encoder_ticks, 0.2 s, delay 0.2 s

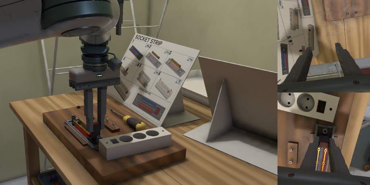R joints 113 39 -116 117 -79 72 -26, 536 -194 90, 0 0 -100, -99 -13 0, 23. L joints 113 21 -97 63 108 -101 -41, 720 163 294, 0 0 -100, -99 -12 0, 56. Torso joints 606. Base. Camera 276 -952 463, 44 84 -32, 89 -45 5
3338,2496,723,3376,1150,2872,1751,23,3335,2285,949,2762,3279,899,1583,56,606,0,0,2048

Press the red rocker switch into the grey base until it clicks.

3331,2498,722,3377,1143,2868,1747,13,3335,2285,949,2762,3279,899,1583,56,606,0,0,2048
